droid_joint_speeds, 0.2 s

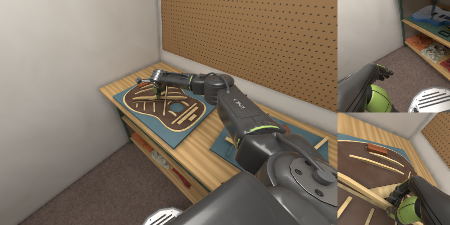R joints 82 29 -96 55 55 -59 67, 691 -288 924, 1 0 -100, 88 -47 1, 4, tips 15 36 124, 24 55 126, 6 56 125, -10 42 58, -21 41 53. L joints -60 8 14 135 38 -47 1, 146 220 773, -8 -38 -92, -98 -13 14, 96, tips 15 12 123, 21 -106 124, 4 -106 125, -13 -107 122, -28 -104 102. Torso joints 463. Base. Head -29 46. Camera 92 -39 1434, 61 -33 -72, -48 -88 0

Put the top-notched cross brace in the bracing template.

[-0.01, -0.02, 0.00, -0.02, 0.01, 0.00, -0.02, 1.00, 0.000, 0.000, 0.000, 0.000, 0.000, 0.000, 0.000, 0.000, 0.000, 0.000, 0.000, 0.000, 0.000, 0.000, 0.000, 0.00, 0.00, 0.00, 0.00, 0.00, 0.00, 0.00, 0.00, 0.000, 0.000, 0.000, 0.000, 0.000, 0.000, 0.000, 0.000, 0.000, 0.000, 0.000, 0.000, 0.000, 0.000, 0.000, 0.000, 0.000, 0.000, 0.00, 0.00, 0.00]
